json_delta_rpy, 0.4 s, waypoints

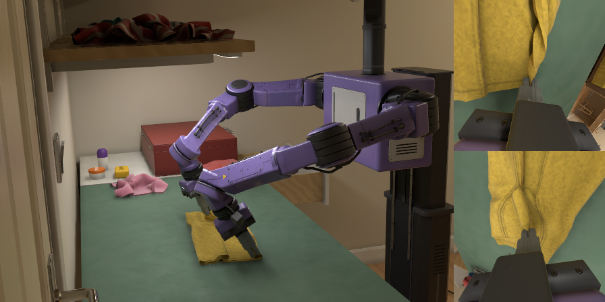R 514 -185 825, -31 -10 -95, 89 31 -33, 2. L 471 128 804, -48 7 -88, -86 14 48, 4. Base. Camera 921 1479 1398, -27 -94 -22, -96 28 -4

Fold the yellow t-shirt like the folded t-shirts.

{"right": {"position": {"x": 6.4, "y": -0.8, "z": -17.0}, "rotation": {"roll": -0.3, "pitch": 0.9, "yaw": 2.7}, "grip": 0.00}, "left": {"position": {"x": 1.6, "y": 0.1, "z": -1.8}, "rotation": {"roll": 0.2, "pitch": 1.4, "yaw": 0.0}, "grip": 0.00}, "base": {"forward": 0.1, "left": 0.0, "turn_left": 0.0}}
